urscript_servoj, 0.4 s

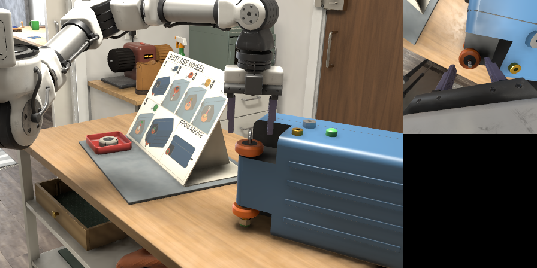R joints -40 111 81 108 67 92 -116, 674 -137 222, 0 0 -100, 72 -69 0, 66. Torso joints 686. Camera 17 -795 519, 59 74 -32, 78 -62 2
servoj([-0.6993, 1.9373, 1.4127, 1.8774, 1.1732, 1.6008, -2.0209])
rq_move(101)
set_torso([0.686])

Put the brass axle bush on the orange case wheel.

servoj([-0.5810, 1.9717, 1.4150, 1.7283, 1.1469, 1.6509, -2.0023])
